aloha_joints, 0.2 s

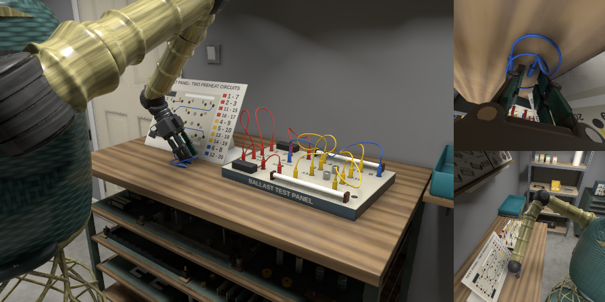R joints 116 -18 56 99 -78 -79 162, 562 222 36, 30 -47 -83, 84 55 0, 26. Torso joints 637. Base. Camera 55 -824 441, 51 79 -33, 84 -55 -2
[2.031, -0.312, 0.970, 1.733, -1.359, -1.383, 2.826, 0.23, 0.637, 0.000, 0.000, 0.000]

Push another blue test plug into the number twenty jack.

[2.015, -0.315, 0.963, 1.732, -1.374, -1.379, 2.834, 0.23, 0.638, 0.000, 0.000, 0.000]
